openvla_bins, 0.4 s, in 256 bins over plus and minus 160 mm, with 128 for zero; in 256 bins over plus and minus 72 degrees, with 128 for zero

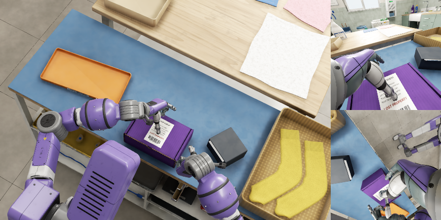R 82 162 1697, -4 -53 85, -34 80 49, 24, tips 15 20 125, 15 74 125, 6 43 74, -10 40 66. L 4 39 1860, 34 58 74, -54 76 -35, 72, tips 15 12 123, 15 -106 124, 6 -44 74, -10 -40 66. Base. Camera 2560, 7 -45 -89

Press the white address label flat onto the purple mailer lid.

128 128 128 128 128 128 64 128 128 128 128 128 128 128 128 128 128 128 128 126 133 135 129 128 128 190 128 128 128 128 128 128 128 128 128 128 128 128 128 128 128
